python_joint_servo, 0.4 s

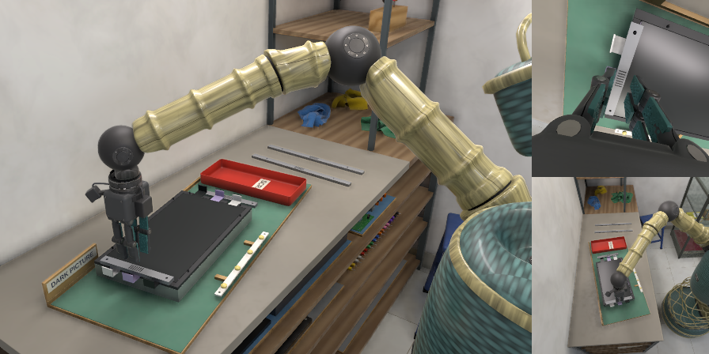R joints 130 0 49 80 -39 -68 41, 772 162 114, 1 0 -100, 22 -98 0, 26. Torso joints 434. Camera 29 712 741, 52 -72 -46, -80 -59 1
arm.servo_j([2.273, -0.002, 0.860, 1.391, -0.674, -1.178, 0.718])
arm.gripper.move(0.026)
torso.move(0.434)

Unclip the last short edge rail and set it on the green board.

arm.servo_j([2.268, -0.003, 0.857, 1.398, -0.675, -1.164, 0.721])
